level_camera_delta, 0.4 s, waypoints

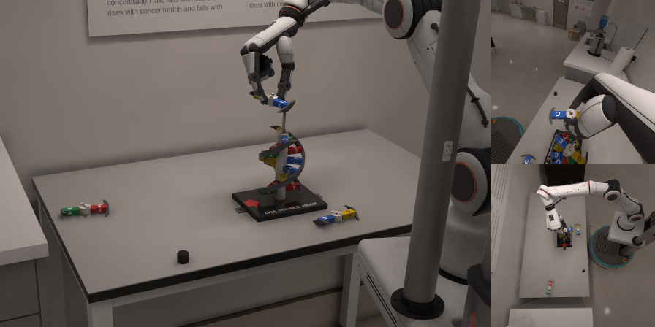R 77 491 1598, 12 92 -37, -92 -3 -39, 8, tips 22 46 176, 22 88 178, 9 64 89, -14 61 79, -31 60 72. Camera 794, 1 38 92, 100 -3 0

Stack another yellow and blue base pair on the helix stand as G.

R533493545499495498492t502514496i502487496m500500500r500500500l501500500
